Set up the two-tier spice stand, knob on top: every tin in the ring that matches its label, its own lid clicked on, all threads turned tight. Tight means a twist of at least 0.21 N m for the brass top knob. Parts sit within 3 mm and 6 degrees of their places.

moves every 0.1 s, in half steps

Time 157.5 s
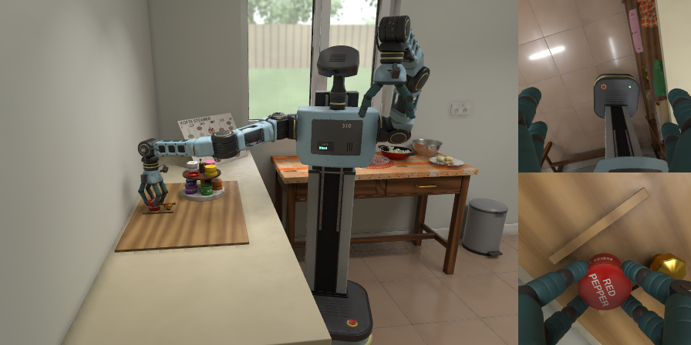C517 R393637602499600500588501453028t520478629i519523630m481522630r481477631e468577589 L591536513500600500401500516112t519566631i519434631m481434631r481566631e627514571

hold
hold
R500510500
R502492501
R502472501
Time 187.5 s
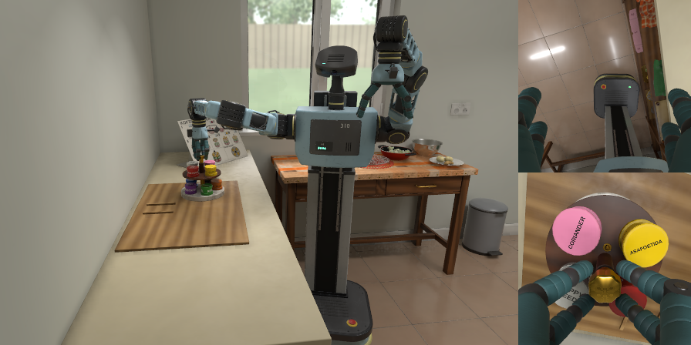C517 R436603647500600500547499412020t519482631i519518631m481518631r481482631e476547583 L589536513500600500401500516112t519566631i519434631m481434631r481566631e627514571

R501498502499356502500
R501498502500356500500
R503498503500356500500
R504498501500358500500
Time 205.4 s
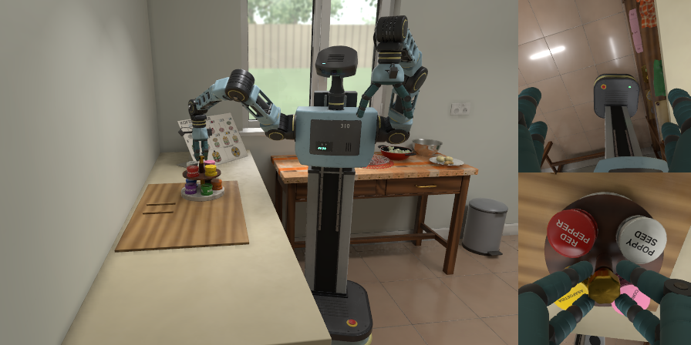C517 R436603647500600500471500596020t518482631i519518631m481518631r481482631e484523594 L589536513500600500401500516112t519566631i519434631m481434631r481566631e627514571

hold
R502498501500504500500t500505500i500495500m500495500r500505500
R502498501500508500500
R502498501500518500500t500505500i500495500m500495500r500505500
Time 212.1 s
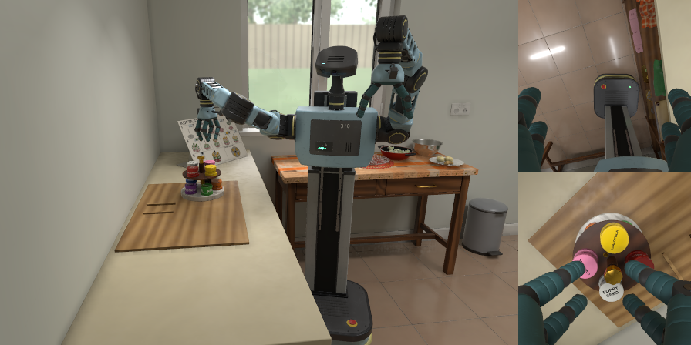C517 R446581645500600500447500415035t519475631i519526631m481526631r481475631e483541581 L589536513500600500401500516112t519566631i519434631m481434631r481566631e627514571

done
